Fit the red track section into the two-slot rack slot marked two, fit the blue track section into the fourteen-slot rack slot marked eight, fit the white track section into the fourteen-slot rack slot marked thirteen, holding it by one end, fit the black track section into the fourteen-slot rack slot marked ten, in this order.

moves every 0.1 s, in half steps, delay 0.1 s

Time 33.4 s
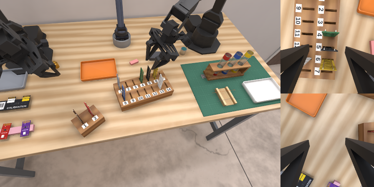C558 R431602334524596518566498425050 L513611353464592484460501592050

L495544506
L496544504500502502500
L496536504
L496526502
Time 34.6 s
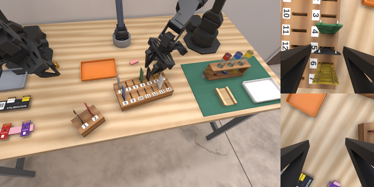C558 R431602334524596518566498425050 L513622354464592485461500592039

L496494500500500502465
hold
hold
hold
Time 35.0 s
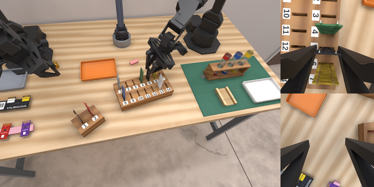C558 R431602334524596518566498425050 L513622354464592485461500592029

hold
L496468496496500504500
L495442493495500506500
L497420494
L497404492
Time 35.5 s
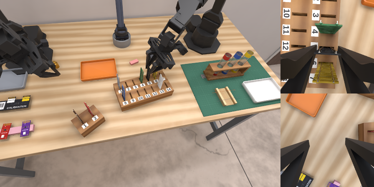C558 R431602334524596518566498425050 L513621354464592486461499592029

L497400492
L499406490
L503422476497502506500
L505438458501506506500
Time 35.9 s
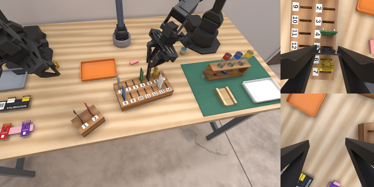C558 R431602334524596518566498425050 L513611354464592486461499592029

L506454428507514509500
L504474406515520510500
L487482400519522512500
L466484408519522512500
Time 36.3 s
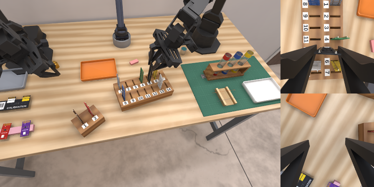C558 R431602334524596518566498425050 L513606343460592495470493595029

L447484430517520512500
L441484455511516509500
L451488472507510507500
L464492484504506502500
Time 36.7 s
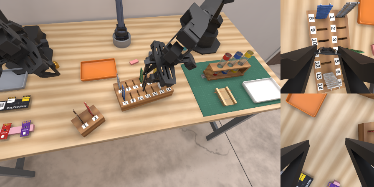C558 R431602334524596518566498425050 L507607332456590508480482596029

L475496491
L484494496
hold
L494486497498500502500
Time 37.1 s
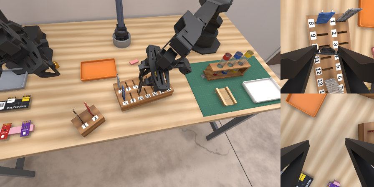C558 R431602334524596518566498425050 L504609330457590511482480596029

hold
hold
L494490501
L492496501500502502500
L492500503
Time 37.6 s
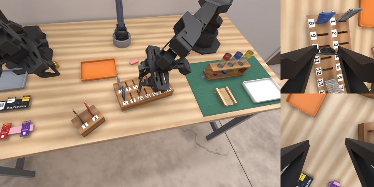C558 R431602334524596518566498425050 L503609330457590511482479596029

L492506503502502500500
L494504503
L494506501502500500500
L494500501
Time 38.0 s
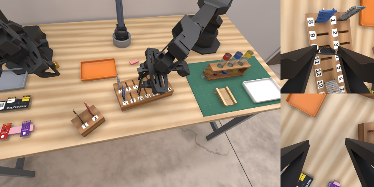C558 R431602334524596518566498425050 L503612330458590513482478596029

hold
hold
L496494498502490500500
L497496494502480496500
